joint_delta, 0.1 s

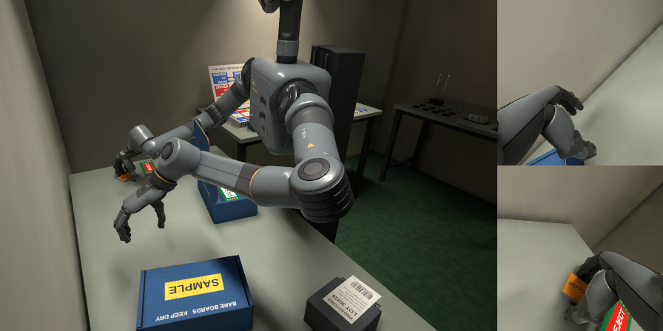R joints 24 40 -43 93 9 -84 90, 601 -280 16, 0 0 -100, 69 -72 0, 62, tips 17 8 123, 27 86 125, 6 86 124, -16 86 121. L joints 23 81 -48 137 29 -69 80, 486 235 138, -1 0 -100, -99 -13 1, 66, tips 17 -6 124, 27 -88 125, 6 -88 125, -16 -88 121. Torso joints 662. Base. Camera 380 892 644, -22 -86 -46, -97 23 3

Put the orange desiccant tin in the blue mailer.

R500501501502502498498477t500512500i499488500m500488500r501488500 L500500500500500500500499t500500500i500500500m500500500r500500500 B500500500
